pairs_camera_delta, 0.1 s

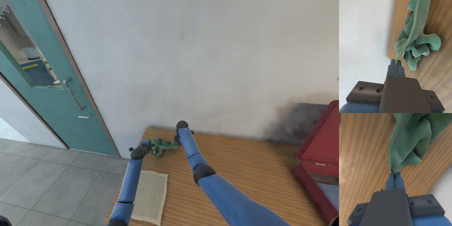R 76 251 892, -4 74 67, -43 -62 66, 6. L -154 226 871, 13 -7 99, -9 99 8, 4. Base. Head 0 38. Camera 841, 0 -79 -62

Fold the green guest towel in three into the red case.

R: position x=+0 y=-16 z=-12 grip=-1 | L: position x=+0 y=-16 z=-12 rotation rx=-0.1 ry=-0.1 rz=+0.0 grip=-2 | base forward=+0 left=+0 turn_left=+0.0 | head pan=-0.1 tilt=+0.0
